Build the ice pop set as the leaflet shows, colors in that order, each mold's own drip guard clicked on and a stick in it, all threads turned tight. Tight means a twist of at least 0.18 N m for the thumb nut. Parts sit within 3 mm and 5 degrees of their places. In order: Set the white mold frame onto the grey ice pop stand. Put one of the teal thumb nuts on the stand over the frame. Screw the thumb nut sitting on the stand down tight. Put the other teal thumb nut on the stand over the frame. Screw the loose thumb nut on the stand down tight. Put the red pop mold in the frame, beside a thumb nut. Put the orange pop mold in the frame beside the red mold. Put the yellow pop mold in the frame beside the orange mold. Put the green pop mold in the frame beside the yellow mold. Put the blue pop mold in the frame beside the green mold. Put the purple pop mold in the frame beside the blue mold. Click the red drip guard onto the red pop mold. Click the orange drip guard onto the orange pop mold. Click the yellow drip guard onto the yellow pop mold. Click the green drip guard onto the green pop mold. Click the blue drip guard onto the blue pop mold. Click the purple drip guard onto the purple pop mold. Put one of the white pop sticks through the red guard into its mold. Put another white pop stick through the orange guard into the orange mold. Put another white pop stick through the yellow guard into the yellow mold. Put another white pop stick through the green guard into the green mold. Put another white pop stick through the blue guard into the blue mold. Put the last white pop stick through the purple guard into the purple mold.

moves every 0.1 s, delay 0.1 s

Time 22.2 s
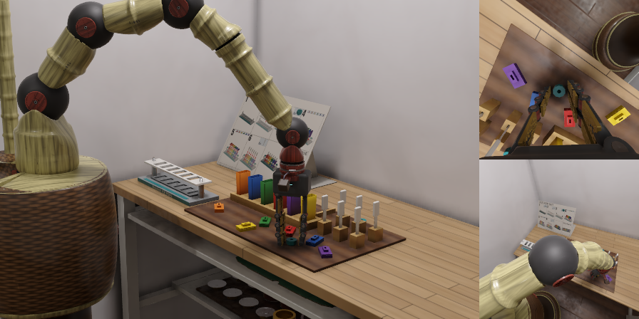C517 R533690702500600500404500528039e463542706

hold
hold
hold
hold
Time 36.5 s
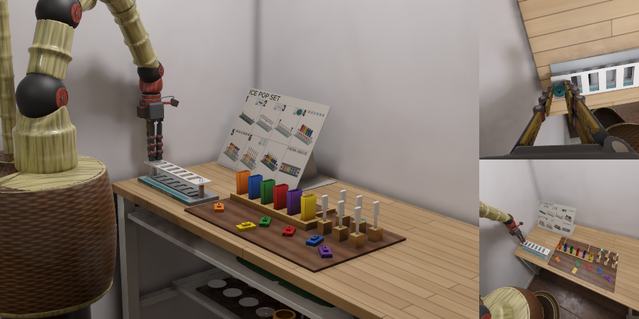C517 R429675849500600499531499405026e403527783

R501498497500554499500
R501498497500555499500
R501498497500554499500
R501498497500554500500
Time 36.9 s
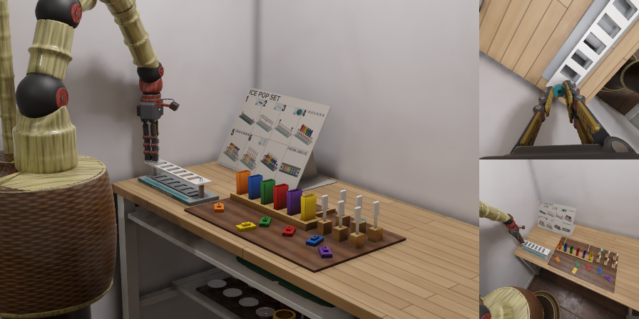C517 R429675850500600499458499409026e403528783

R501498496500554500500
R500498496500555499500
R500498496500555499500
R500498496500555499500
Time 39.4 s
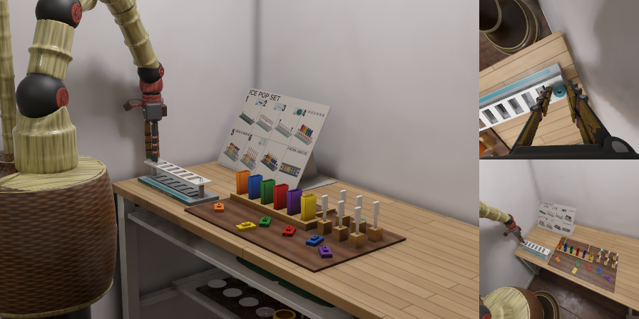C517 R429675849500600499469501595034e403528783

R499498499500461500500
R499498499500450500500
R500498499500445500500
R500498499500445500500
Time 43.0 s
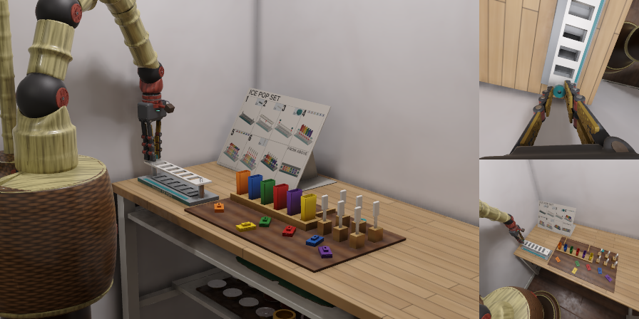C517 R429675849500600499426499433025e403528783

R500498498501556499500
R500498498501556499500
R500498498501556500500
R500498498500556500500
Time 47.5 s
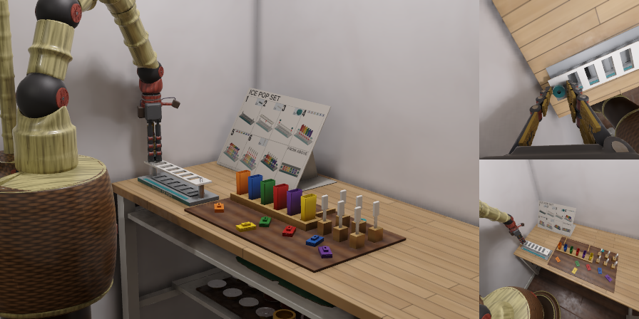C517 R429675849501600499525499403034e403528783

hold
hold
hold
hold
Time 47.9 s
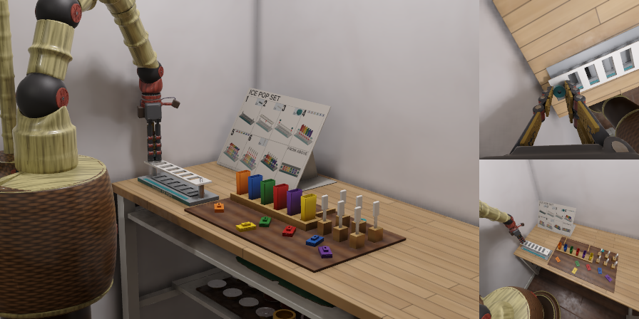C517 R429675849501600499525499403026e403528783

R500498498500500500490
R500498498500507500500
R500498498500518500500
R500498498500532500500
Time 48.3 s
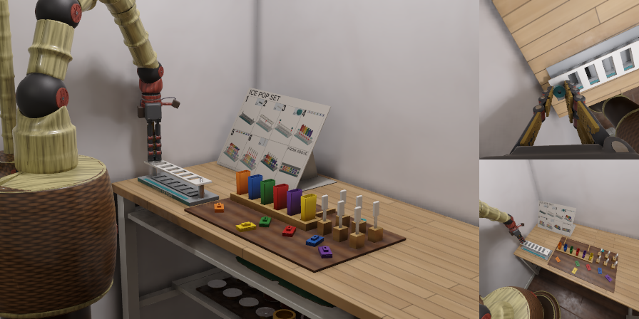C517 R429675849500600499519499402025e403528783

R500498498500545500500
R500498498500553500500
R500498498501556500500
R500498498501556500500
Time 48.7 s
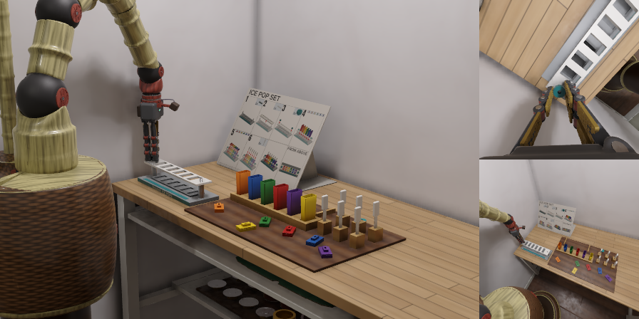C517 R429675849500600499458499409025e403528783

R500498498501556500500
R499498498501556500500
R499498498501557499500
R499498498501557499500
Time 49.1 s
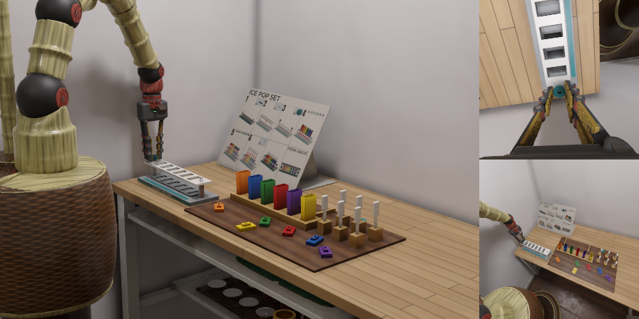C517 R429675849500600499406500466025e403528783

R500498499501556499500
R500498499500555499500
R500498499500555499500
R500498499501556499500
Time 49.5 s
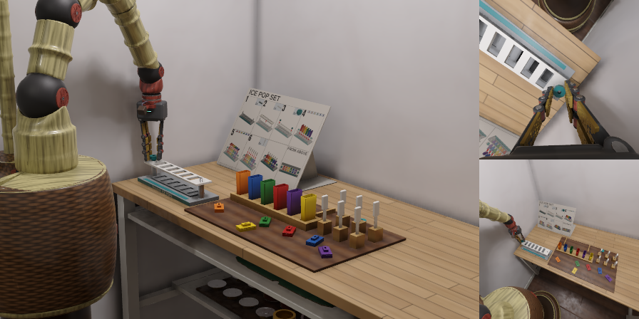C517 R429675849500600499410500543025e403528783

R500498499501556499500
R500498499501549500500
R500498499500538500500
R500498499500524500500
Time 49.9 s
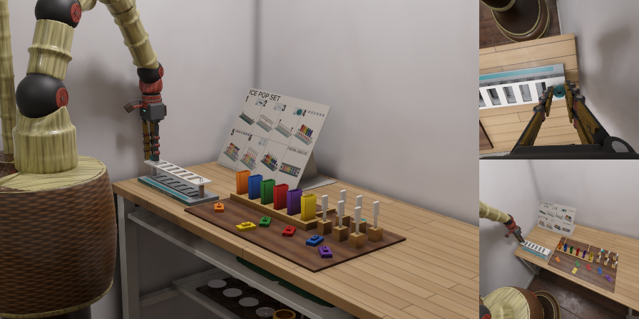C517 R429675849500600499461501592025e403528783

hold
hold
R501498499500500500510
R501498499500500500509
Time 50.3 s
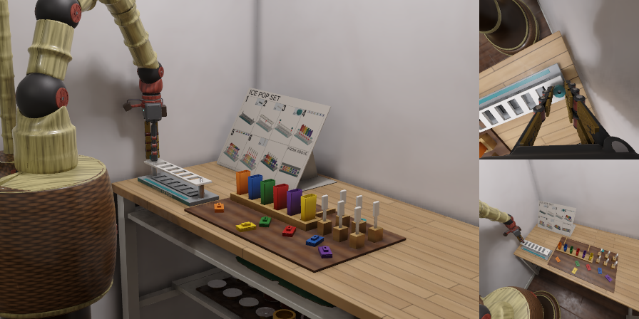C517 R429675849500600499475501597025e403528783

hold
hold
hold
R498498499500493499500
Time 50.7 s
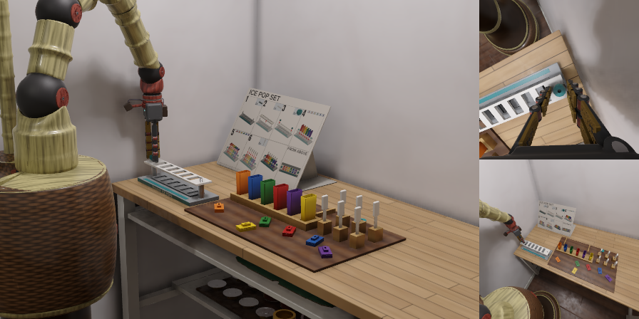C517 R429675849500600499475501597034e403528783

R498498499500482499500
R499498498500468500500
R500498498500455500500
R500499499500447500500
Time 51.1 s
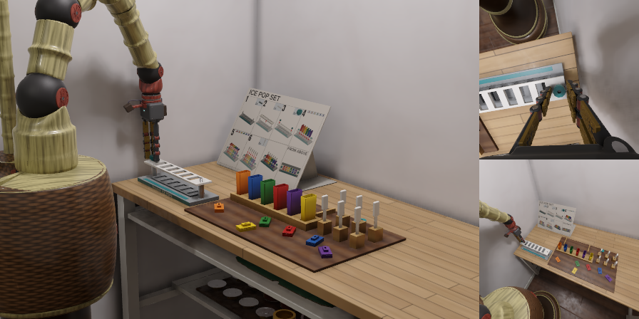C517 R429675849501600499439501579034e403528783

R499499499500445500500
R499498499500444500500
R500498498500444500500
R500498498500444500500
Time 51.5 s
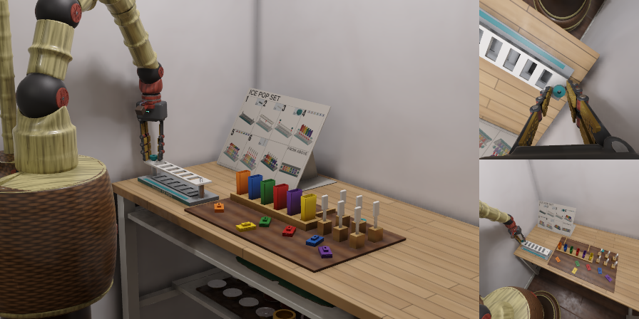C517 R429675849500600500401501512034e403528783

R500498498499445500500
R499498499499445500500
R499498499500444500500
R499498499500444500500
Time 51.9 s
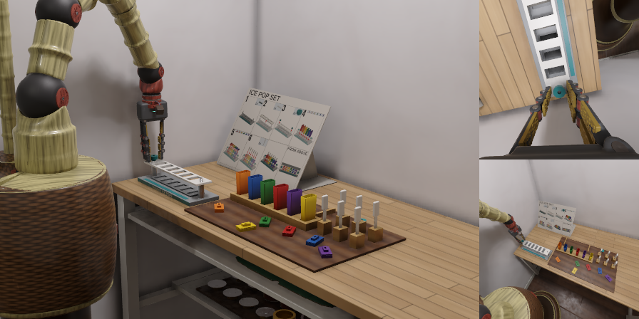C517 R429676849500600499421499439034e403528783

R500498499500444500500
R500498499500444500500
R500498499500445500500
R499498499500452500500
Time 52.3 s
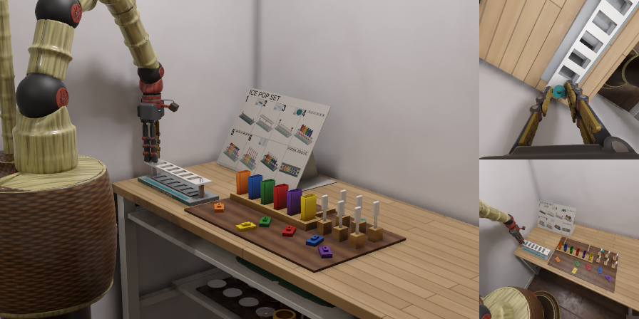C517 R429675849500600499487499401034e403528783

R499498499500462500500
R499498499500476500500
R500498499500489500500
hold
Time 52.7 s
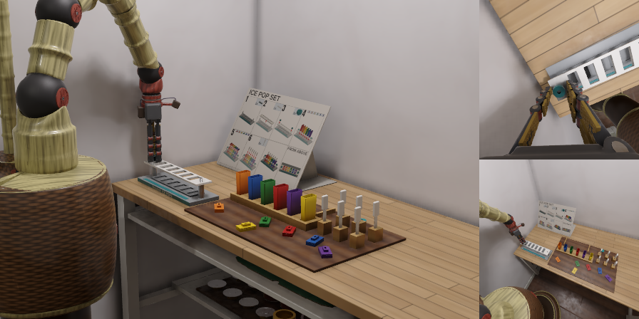C517 R429676849500600499525499403034e403528783

R500498498501500500484
hold
hold
hold
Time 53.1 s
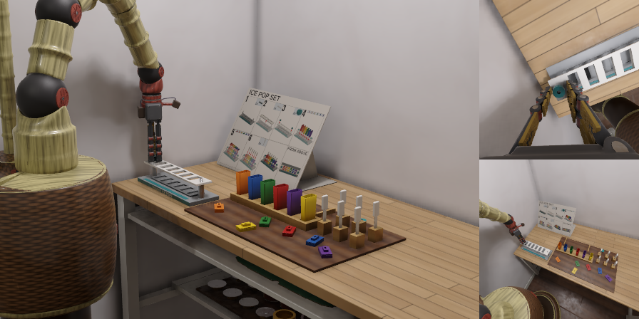C517 R429675849500600500525500403034e403528783

hold
hold
hold
hold
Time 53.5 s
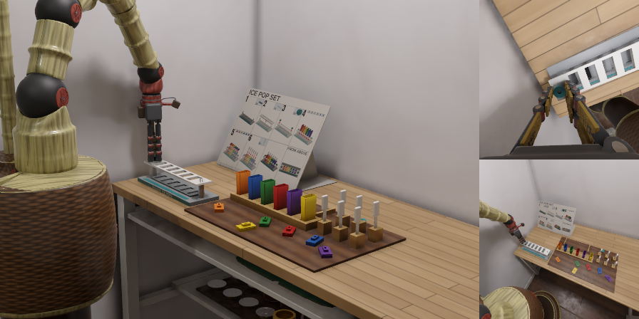C517 R429675849500600500525500403026e403528783

hold
R500498498500507500490
R500498498500518500500
R500498498500532500500
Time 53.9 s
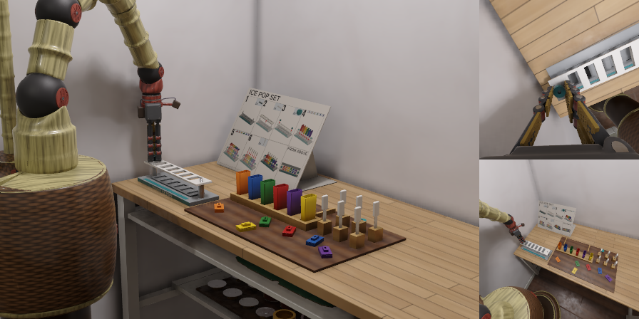C517 R429675849500600500515500401026e403528783

R499498498500545500500
R499498498500553500500
R499498498500556500500
R499498498500556500500
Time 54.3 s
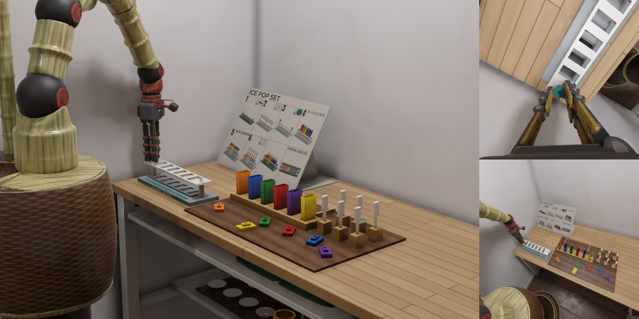C517 R429676849500600499449500414025e403528783

R499498498500556500500
R499498498500556500500
R499498499501556500500
R500498499501556500500
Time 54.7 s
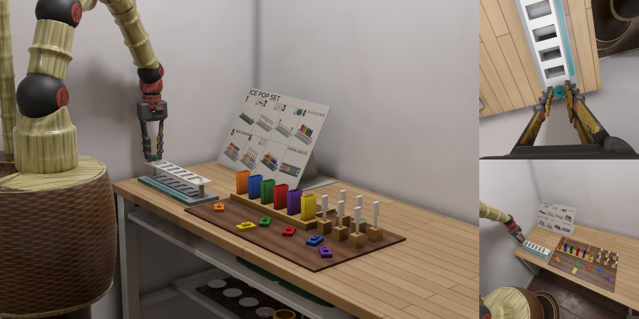C517 R429676849500600499403500476025e403528783

R500498499501556500500
R500498499501556500500
R500498499501556500500
R500498499501556499500
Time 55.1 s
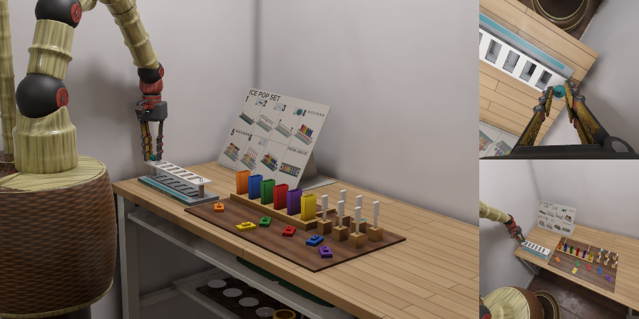C517 R429676849500600499415500552025e403528783

R500498499501556499500
R500498499501549499500
R500498499500538500500
R501498499500524500500
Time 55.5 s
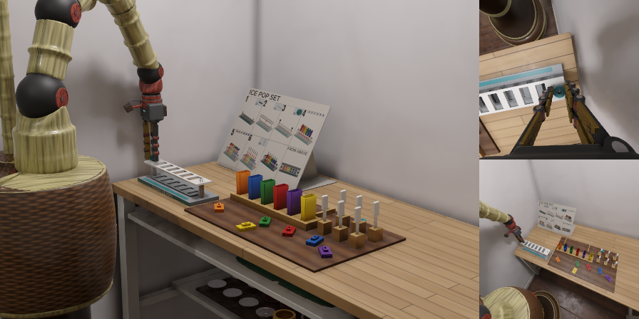C517 R429676849500600499466501594025e403528783

hold
hold
R500498499500500500500
hold
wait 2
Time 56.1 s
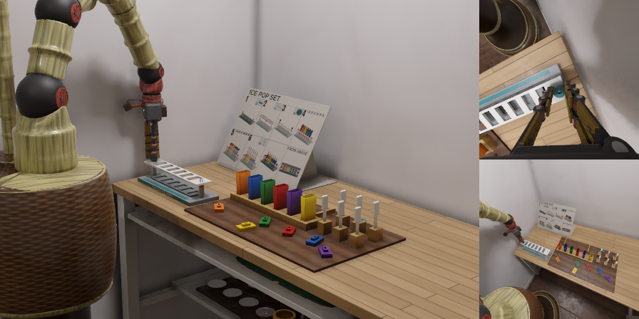C517 R429676849500600499476501597025e403528783

hold
R499498499500500500500
hold
hold
hold
R500498499500500500510
R500498499500500500509
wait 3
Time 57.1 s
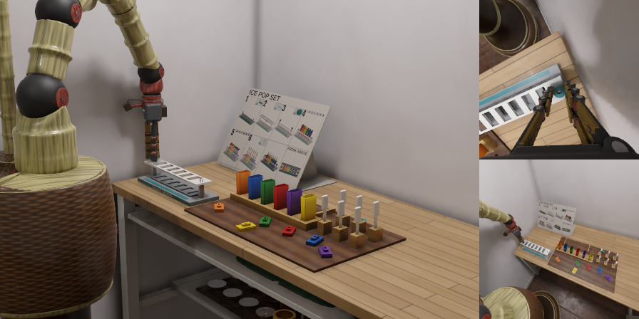C517 R429676849499600499476501597027e403528783

hold
R499498498
hold
R499498498500496499500
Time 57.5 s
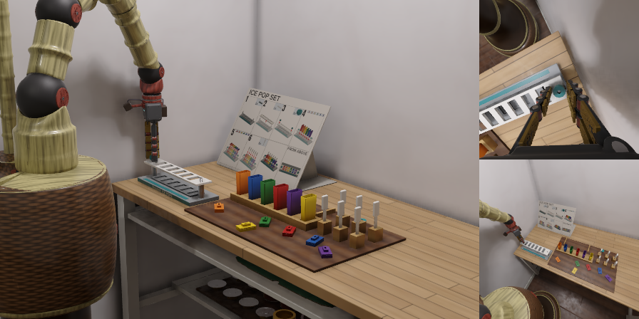C517 R429676849499600499476501597034e403528783

R500498499500486499500
R500498499501473499500
R501499499500459500500
R500499498500450500500
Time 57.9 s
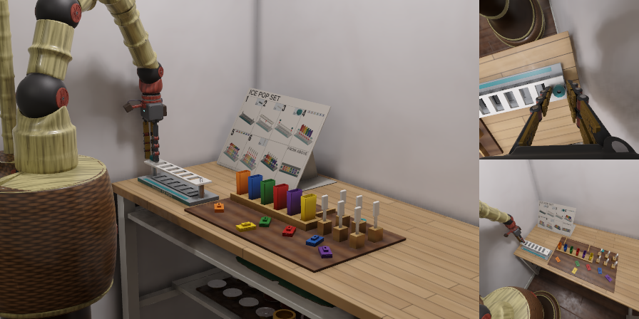C517 R429676849501600499445501583034e403528783

R500498498500446500500
R499498499500444500500
R499498499500444500500
R499499499499444500500
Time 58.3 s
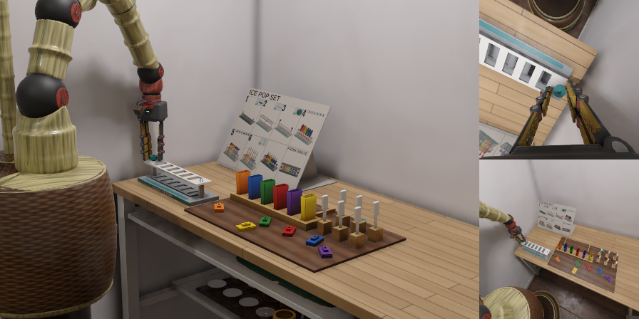C517 R429676849500600499402500521034e403528783

R500498499500445500500
R500498499500444500500
R500498498500444500500
R499498498500444500500
